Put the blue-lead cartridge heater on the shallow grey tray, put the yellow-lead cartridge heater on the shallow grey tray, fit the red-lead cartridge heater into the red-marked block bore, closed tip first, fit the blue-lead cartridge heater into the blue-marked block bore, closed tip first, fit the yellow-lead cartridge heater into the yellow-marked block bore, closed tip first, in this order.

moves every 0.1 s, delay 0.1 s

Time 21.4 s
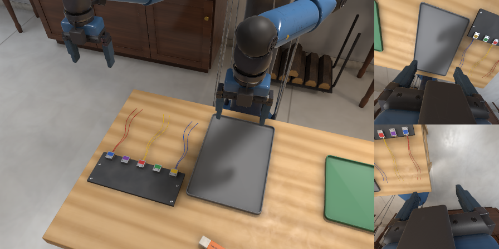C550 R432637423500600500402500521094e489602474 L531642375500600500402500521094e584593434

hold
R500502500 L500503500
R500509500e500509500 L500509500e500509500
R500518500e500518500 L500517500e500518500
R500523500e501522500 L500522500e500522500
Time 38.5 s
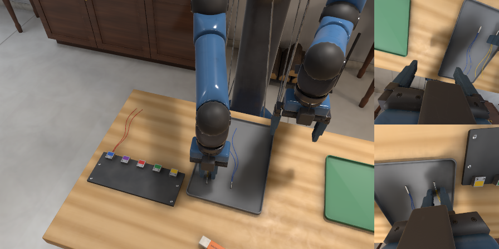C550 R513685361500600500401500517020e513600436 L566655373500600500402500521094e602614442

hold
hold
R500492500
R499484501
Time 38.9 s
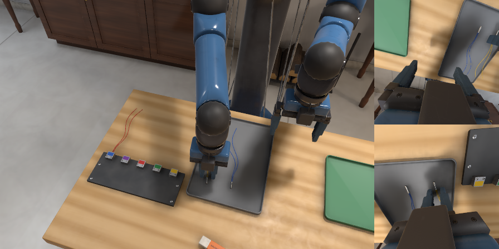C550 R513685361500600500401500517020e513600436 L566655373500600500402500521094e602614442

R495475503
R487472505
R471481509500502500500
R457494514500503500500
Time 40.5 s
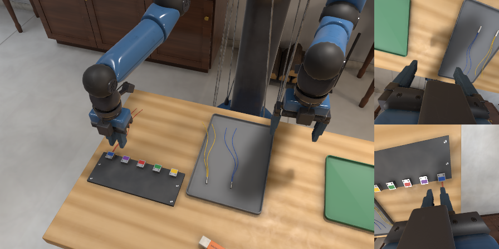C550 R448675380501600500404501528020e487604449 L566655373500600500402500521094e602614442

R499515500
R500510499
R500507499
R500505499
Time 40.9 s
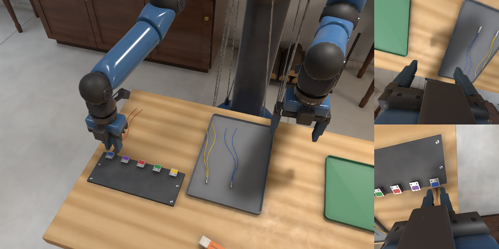C550 R446682380500600500404500529020e485602447 L566655373500600500402500521094e602614442

R500503498
hold
hold
R500499500500500500480
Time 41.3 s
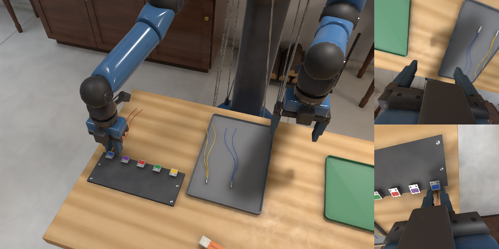C550 R446683380500600500404500529020e484601446 L566655373500600500402500521094e602614442

hold
hold
hold
hold
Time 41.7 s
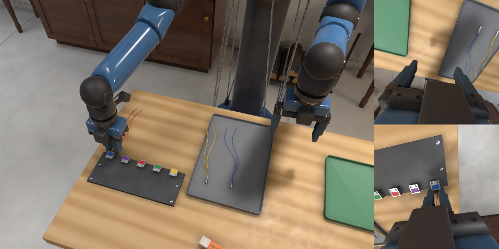C550 R445683380500600500404500529006e484601446 L566655373500600500402500521094e602614442

hold
hold
hold
R502500505
R504500510
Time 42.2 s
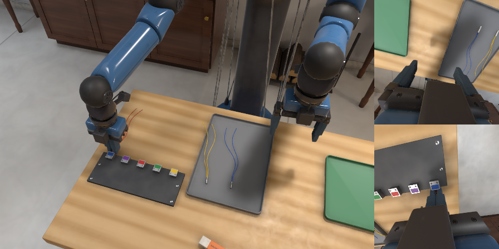C550 R446683381500600500404500529005e485602447 L566655373500600500402500521094e602614442

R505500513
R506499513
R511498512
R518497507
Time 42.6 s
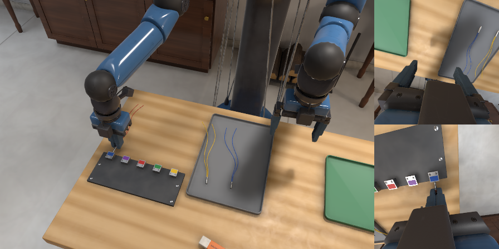C550 R449683386500600500404500529005e488607453 L566655373500600500402500521094e602614442

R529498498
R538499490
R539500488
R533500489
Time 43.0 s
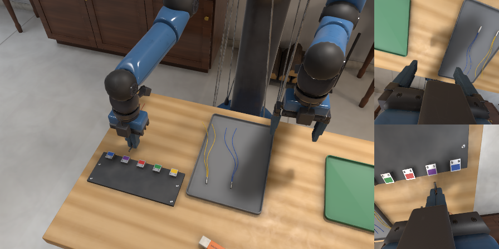C550 R462682384500600500404500529005e494610455 L566655373500600500402500521094e602614442

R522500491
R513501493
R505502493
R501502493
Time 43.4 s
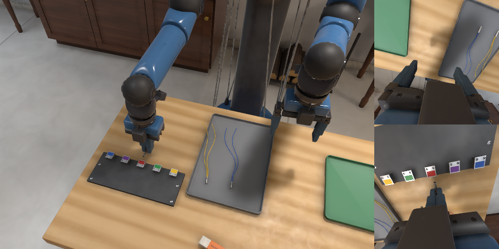C550 R470683380500600500404500529005e498610454 L566655373500600500402500521094e602614442

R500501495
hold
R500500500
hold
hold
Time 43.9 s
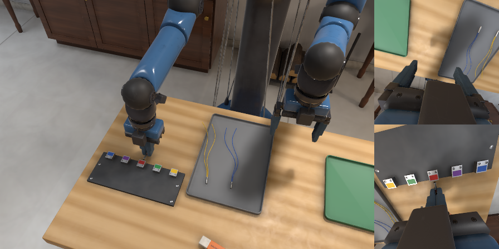C550 R470683378500600500404500529005e497609452 L566655373500600500402500521094e602614442

R500501500
R500502499
R500501498
R499500498
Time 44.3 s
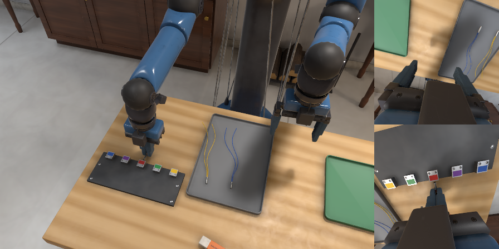C550 R470684378500600500404500529005e497608452 L566655373500600500402500521094e602614442

R499500498
R499500498
R500499498
R500499498
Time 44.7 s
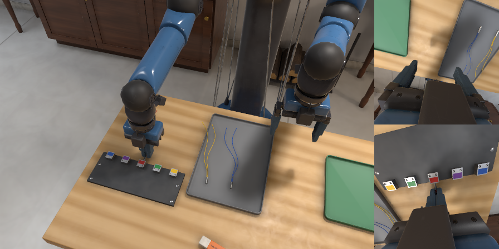C550 R470684377500600500404500529005e497608450 L566655373500600500402500521094e602614442

R499499498
R499498497
R498498497
R498498496
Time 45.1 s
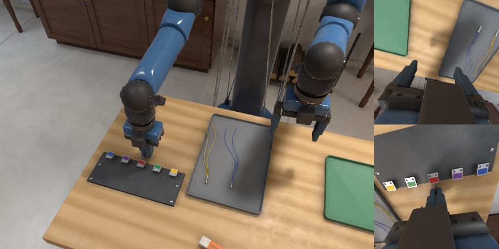C550 R470684377500600501404500529005e496607450 L566655373500600500402500521094e602614442

hold
hold
R499499500
R500500503
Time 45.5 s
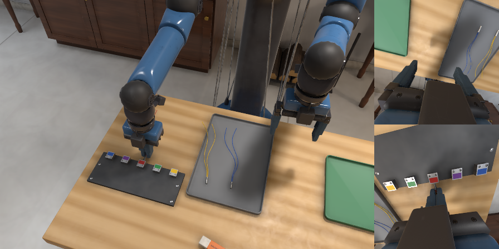C550 R470684377500600501404500529005e496607450 L566655373500600500402500521094e602614442

hold
hold
hold
hold
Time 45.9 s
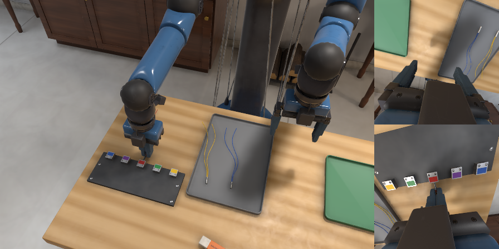C550 R470684378500600500404500529005e497608451 L566655372500600500402500521094e602614442

hold
R500499500
hold
R500499500
R500499500
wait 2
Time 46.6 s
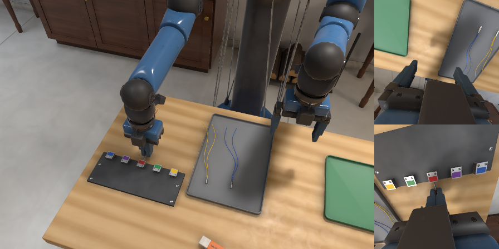C550 R470683378500600500404500529005e497608451 L566655373500600500402500521094e602614442

R500499499
R500499498
R500500498
R499500498
R499499498
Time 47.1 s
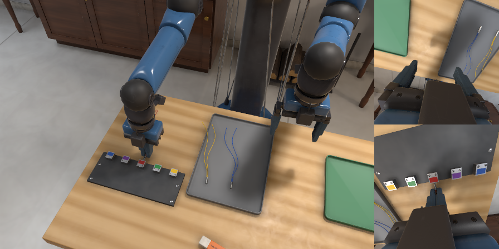C550 R470683377500600500404500529005e496608450 L566655373500600500402500521094e602614442

R499499498
hold
hold
hold
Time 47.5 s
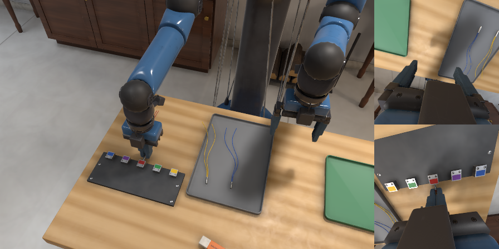C550 R469683376500600500404500529005e496607450 L566655373500600500402500521094e602614442

R500499497
R499499494
R498499493
R498500493
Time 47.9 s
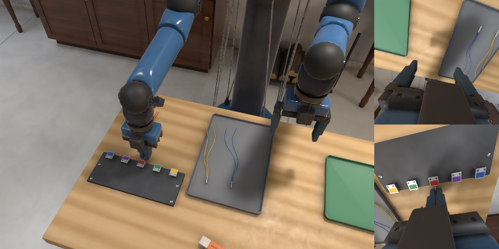C550 R469683374500600500404500529005e495606447 L566655373500600500402500521094e602614442

R498500494
R499500495
hold
hold
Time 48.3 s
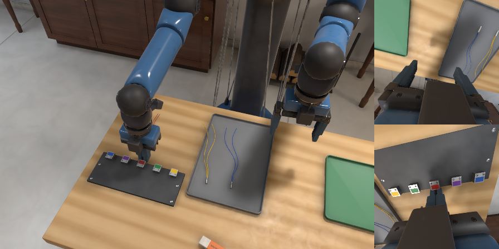C550 R468683373500600500404500529005e495604445 L566655373500600500402500521094e602614442

hold
R500500499
hold
hold
R500500499500500500515
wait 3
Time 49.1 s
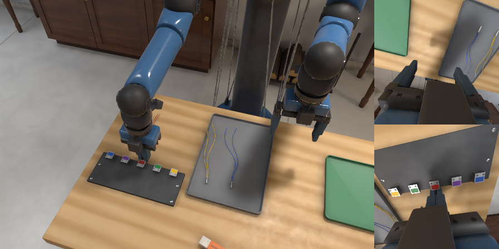C550 R468683373500600501404500529006e495604445 L566655373500600500402500521094e602614442

hold
hold
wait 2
R501492501
R503483502499500500517
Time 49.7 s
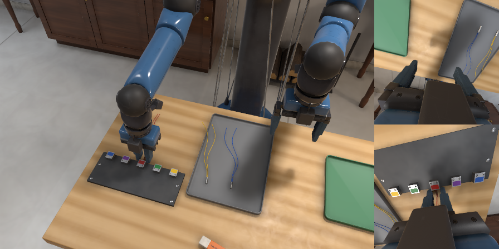C550 R468683373500600501404500529019e495604445 L566655373500600500402500521094e602614442

R512478500
R524478497
R538486492500499500500
R548495487
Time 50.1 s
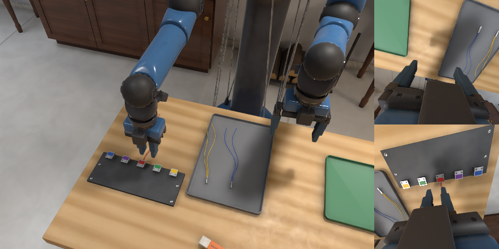C550 R476674372500600499404500529036e500607449 L566655373500600500402500521094e602614442

R553500485
R553500484
R553500484500499500500
R553499485
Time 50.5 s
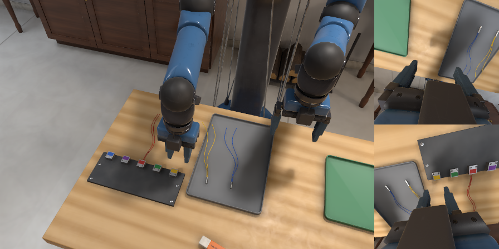C550 R496673367499600500404500528036e506606446 L566655373500600500402500521094e602614442

R553500486500499499500
R551500485
R545504487
R537507490
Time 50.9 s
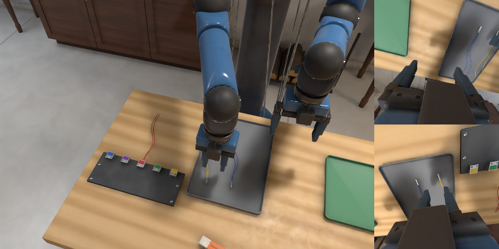C550 R522674359500600500404500527036e517600437 L566655373500600500402500521094e602614442

R522510494
R508511497
R501508500
R500503501
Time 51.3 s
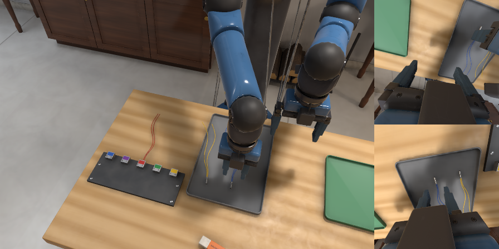C550 R530678357500600500404500527036e520597433 L566655372500600500402500521094e602614442

hold
hold
hold
hold
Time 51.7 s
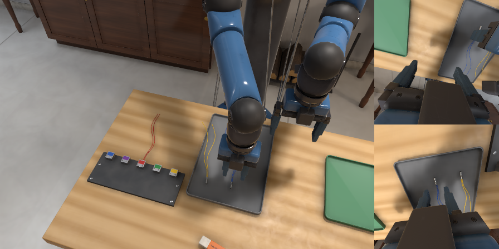C550 R530679357500600500404500527036e520597433 L566655373500600500402500521094e602614442

R500500500
hold
hold
R499505500500496500484
R498511500500494500500
